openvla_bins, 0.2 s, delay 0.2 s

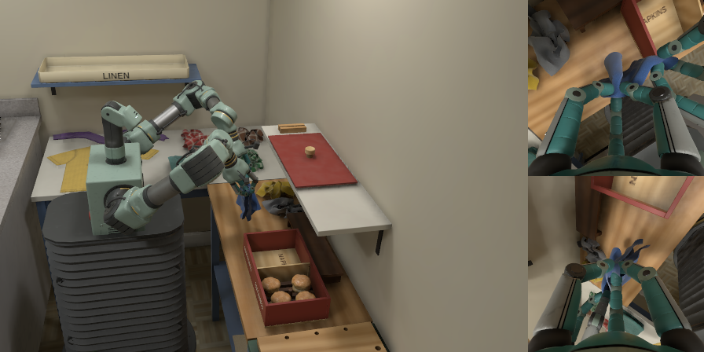R -55 54 1830, 39 67 64, -92 31 24, 1, tips 0 -11 145, 2 2 145, -9 6 144. L -76 12 1903, 28 93 25, 18 20 -96, 11, tips 0 15 145, 10 -6 144, -12 -7 144. Base. Camera 1156, 4 -87 -49

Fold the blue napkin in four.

128 128 128 128 128 128 23 128 128 128 128 128 128 128 128 128 128 128 128 116 130 128 63 128 127 129 127 128 128 129 129 128 128 128 128
